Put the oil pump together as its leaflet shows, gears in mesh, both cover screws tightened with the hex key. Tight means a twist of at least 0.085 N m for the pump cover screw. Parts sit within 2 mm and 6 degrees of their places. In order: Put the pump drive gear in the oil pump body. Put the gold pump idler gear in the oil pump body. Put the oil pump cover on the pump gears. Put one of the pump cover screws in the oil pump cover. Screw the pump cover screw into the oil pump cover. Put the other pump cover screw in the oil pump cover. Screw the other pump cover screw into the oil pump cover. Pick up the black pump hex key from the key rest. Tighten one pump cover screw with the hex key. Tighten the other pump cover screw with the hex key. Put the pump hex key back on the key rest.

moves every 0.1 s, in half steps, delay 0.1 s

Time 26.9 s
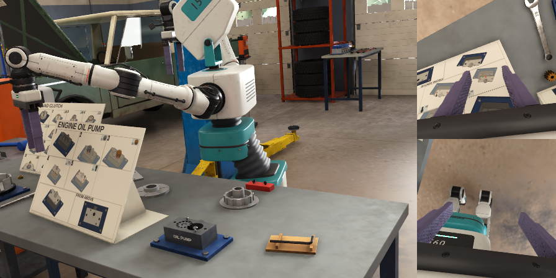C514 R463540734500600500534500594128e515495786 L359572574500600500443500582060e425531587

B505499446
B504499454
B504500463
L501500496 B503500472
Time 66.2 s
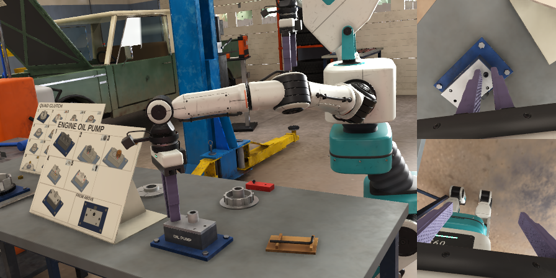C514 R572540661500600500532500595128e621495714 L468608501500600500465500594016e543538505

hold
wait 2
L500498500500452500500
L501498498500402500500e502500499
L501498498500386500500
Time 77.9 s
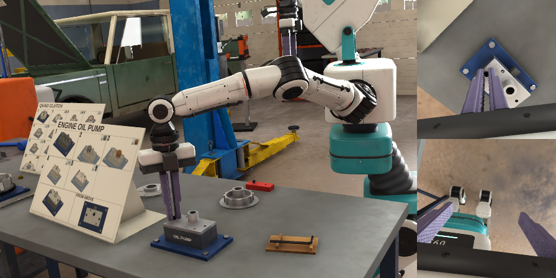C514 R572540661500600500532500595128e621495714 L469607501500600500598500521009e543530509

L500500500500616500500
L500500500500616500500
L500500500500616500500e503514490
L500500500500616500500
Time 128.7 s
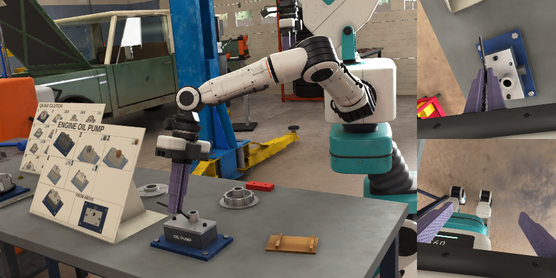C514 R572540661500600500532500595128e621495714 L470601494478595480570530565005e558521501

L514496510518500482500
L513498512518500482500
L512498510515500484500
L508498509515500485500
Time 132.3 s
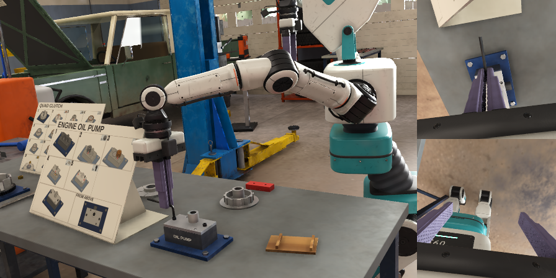C514 R572540661500600500532500595128e621495714 L465601505500600494569504572004e539526517

L509502505500554500500e515500477
L509502505500556500500e515504475
L510500503502554499500
L510500503502554499500
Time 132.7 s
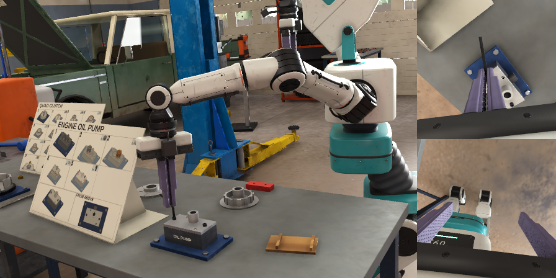C514 R572540661500600500532500595128e621495714 L466601506497600495593504537004e542526512

L510502501500554500500
L510502501498554499500
L511500499500554500500
L509500498500554500500
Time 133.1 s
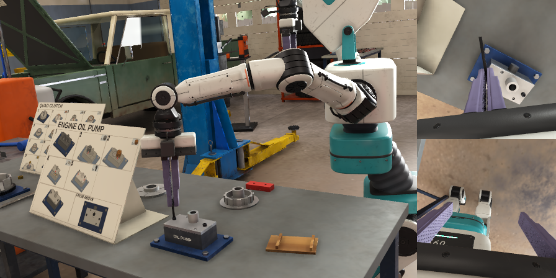C514 R572540661500600500532500595128e621495714 L469601506496600496600504496004e546526508

L509500496500554500500
L509500496500554500500
L508500494500554500500
L508500494498554499500
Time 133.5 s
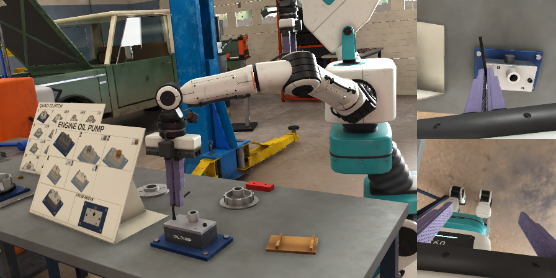C514 R572540661500600500532500595128e621495714 L471601506495600499589504455004e549527504

L508500494498554499500
L507500492500554500500
L507500492500554500500e506516487
L505500491500554500500
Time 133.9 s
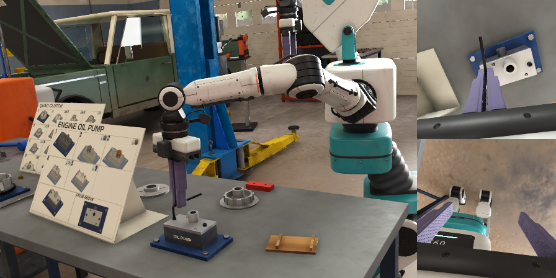C514 R572540661500600500532500595128e621495714 L473601504495600501563504423004e551529502

L505500491498556499500
L503500490500554500500
L503500490499548502500
L502500492499542502500
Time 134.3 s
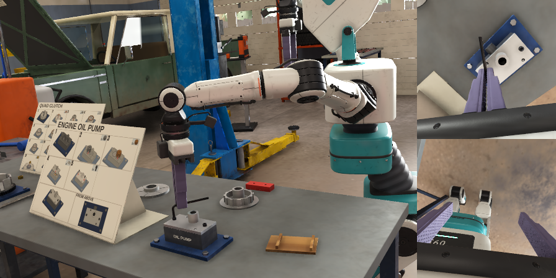C514 R572540661500600500532500595128e621495714 L474601502496600503527504404004e552532500

L500500494500536500500
L500500494498532499500
L500500494498530499500
L499500496500526500500
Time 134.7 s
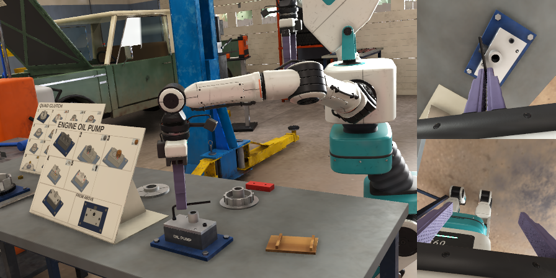C514 R572540661500600500532500595128e621495714 L474601501496600504501504400004e552533500

hold
L501500498500506500500
hold
hold
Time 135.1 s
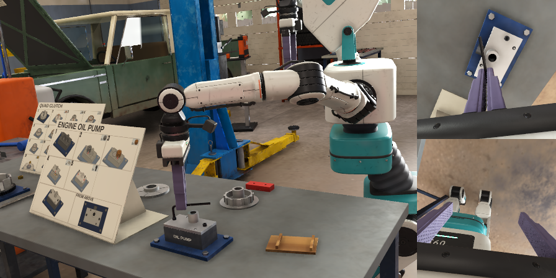C514 R572540661500600500532500595128e621495714 L474601501497600504493504400004e551533500

L499500502500486500500
L499498504500474500500
L499498504500482500500
L499496502500494500500
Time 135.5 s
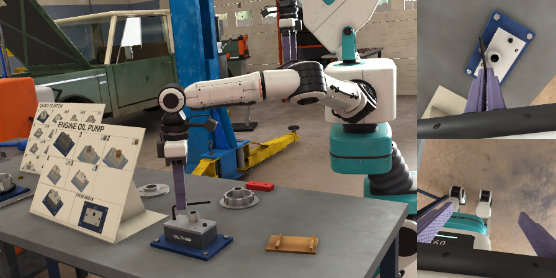C514 R572540661500600500532500595128e621495714 L474601501496600504504504400004e551532500

L500492500
L500486500500496500500
L500482500500484500500
L500480500500466500500
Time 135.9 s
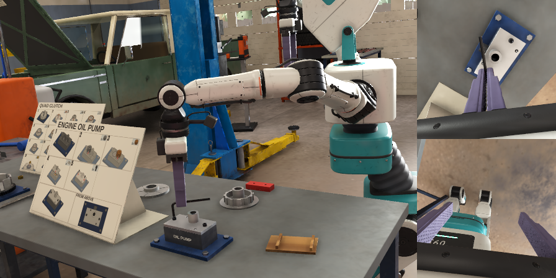C514 R572540661500600500532500595128e621495714 L474599501496600504508504400004e552532500

L501478498500440500500e504490501
L501478496500418500500e504490499
L505482491500410500500e506490500
L508486486500408500500e508488500
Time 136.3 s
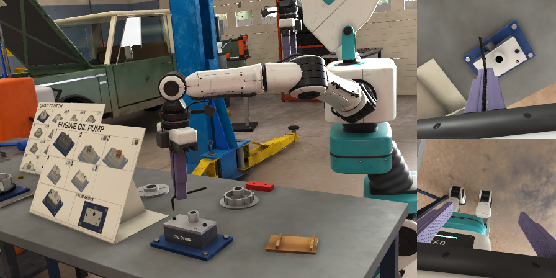C514 R572540661500600500532500595128e621494714 L474594500495600501555504417004e553529500

L511490484501406498500e508490500
L513494483501406498500
L514500481498406499500
L511502482498408499500
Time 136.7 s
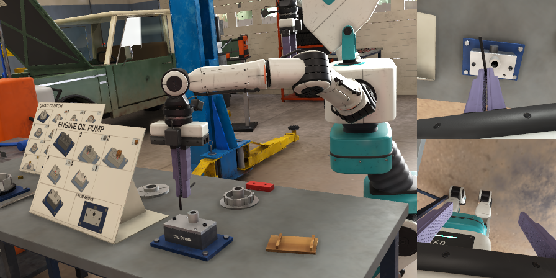C514 R572540661500600500532500595128e621495714 L477592497495600498596504473004e554527500

L511504482500408500500
L513508483500406500500
L515510484500406500500
L513508485500408500500e500500500
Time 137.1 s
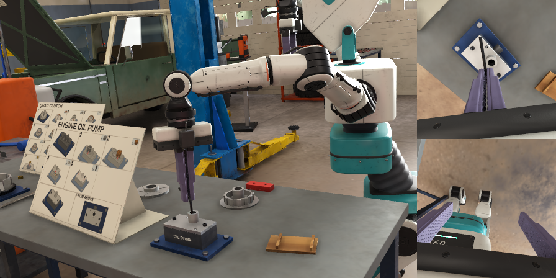C514 R572540661500600500532500595128e621495714 L479594493498600495590504543004e556525501

L513508485500408500500
L513512485500410500500
L509514490500432500500
L503516497500460500500
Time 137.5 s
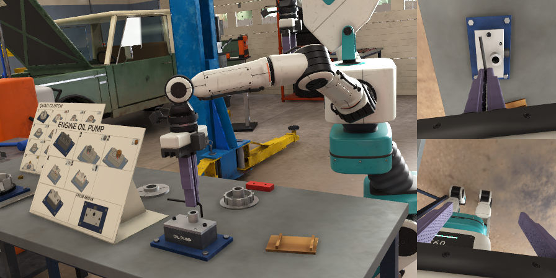C514 R572540661500600500532500595128e621495714 L482597489502600495539504592004e556524501

L502514499500482500500
L502510501
hold
L498502499500500500500
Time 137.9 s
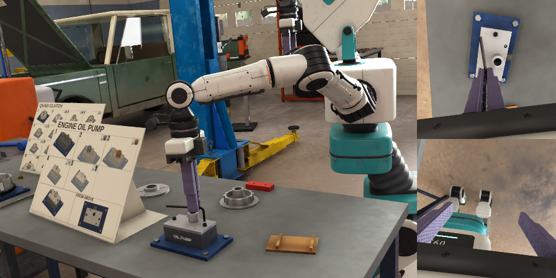C514 R572540661500600500532500595128e621495714 L482599489502600495531504595004e555525501

hold
hold
hold
L499500502502498499500
L499502502
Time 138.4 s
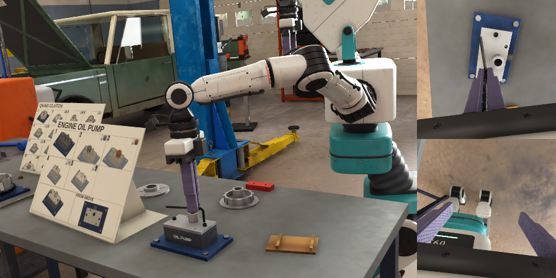C514 R572540661500600500532500595128e621495714 L482599489502600495531504595004e555525501

L500506500502500499500
L500508500
L500508500
L500508500
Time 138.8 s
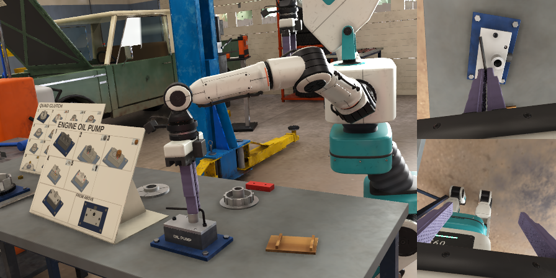C514 R572540661500600500532500595128e621495714 L482600489503600497531502595004e554526501

hold
hold
L500500500
hold
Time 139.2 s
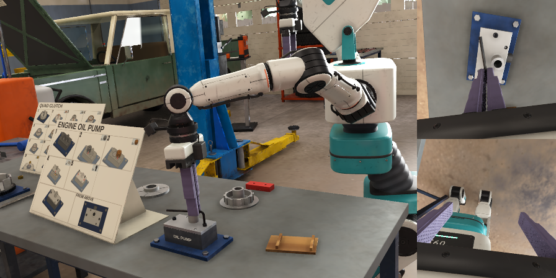C514 R572540661500600500532500595128e621495714 L482601489503600497531502595004e554526501

L500500500499504502500
L501500504500526500500
L504500509500548500500
L505500510500558500500
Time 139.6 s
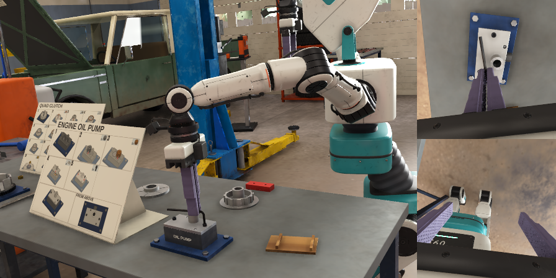C514 R572540661500600500532500595128e621495714 L483601490503600496543502590004e556526500

L506500508500560500500
L506500508500558500500
L507500506500558500500
L508500507502560501500e516516482
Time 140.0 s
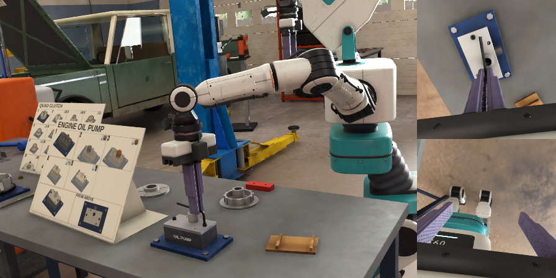C514 R572540661500600500532500595128e621495714 L484601492501600495575503566004e558527498

L509500505502560501500e518518480
L509500505500558500500e515516484
L510500503500558500500
L510500501500560500500
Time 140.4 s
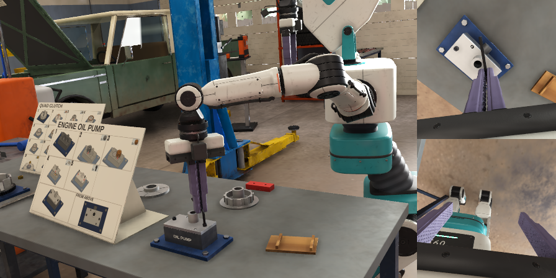C514 R572540661500600500532500595128e621495714 L486601493499600496596502526004e562530494

L510500501500560500500
L511500499500558500500
L509498496500558500500
L509498496500560500500
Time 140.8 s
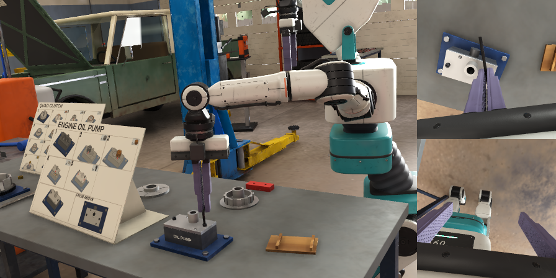C514 R572540661500600500532500595128e621495714 L488601493497600496598502481004e565533491

L510500495500560500500
L508500494500558500500
L508500494500558500500
L507500492500560500500e505524491
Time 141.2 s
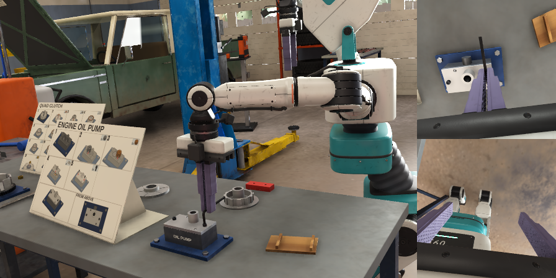C514 R572540661500600500532500595128e621495714 L491601492496600499576502435004e569538488

L507500492500558500500
L504500493499550502500
L502500492499544502500
L502498494500538500500
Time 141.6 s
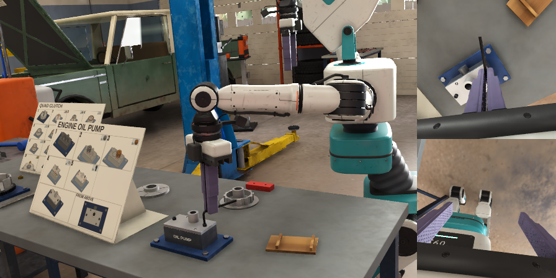C514 R572540661500600500532500595128e621495714 L492601491496600501548503412004e570542486

L502498494498532499500
L499500496498528501500
L499500496499526502500
hold
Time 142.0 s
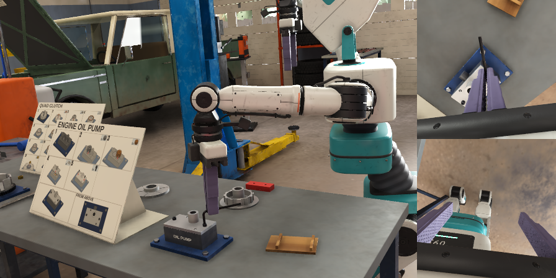C514 R572540661500600500532500595128e621495714 L493601489496600501525502403004e570543486

L498498499500506500500
hold
hold
L498498501500488500500
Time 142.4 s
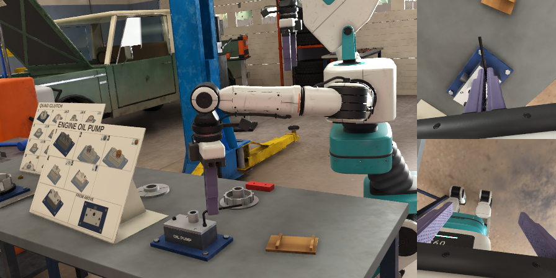C514 R572540661500600500532500595128e621495714 L493601489496600502519502402004e570543486

L496498505500476500500
L497496503499480502500
hold
L498492501
